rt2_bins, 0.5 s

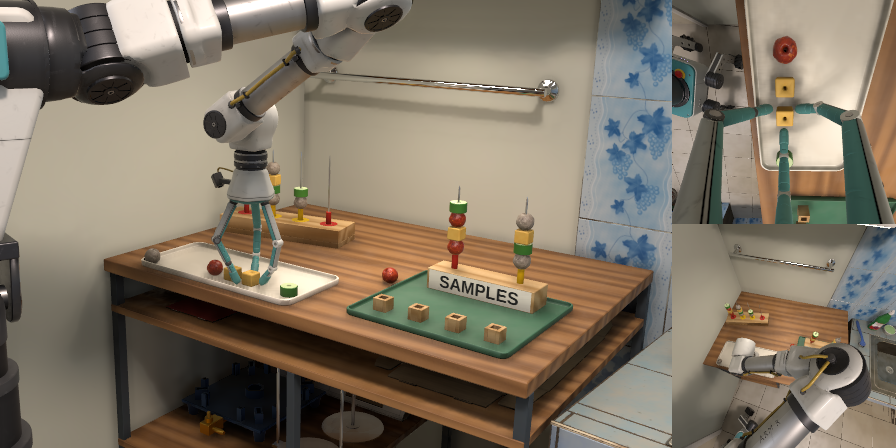R 217 -533 21, 0 0 -100, -18 -98 0, 40, tips 0 -26 200, 23 13 199, -23 13 199. Base. Camera -1031 156 501, 79 -56 -26, -57 -82 2

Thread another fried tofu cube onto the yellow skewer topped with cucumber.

0 128 128 128 128 128 128 220 128 133 128 121 124 128 135 124 128 128 128 128
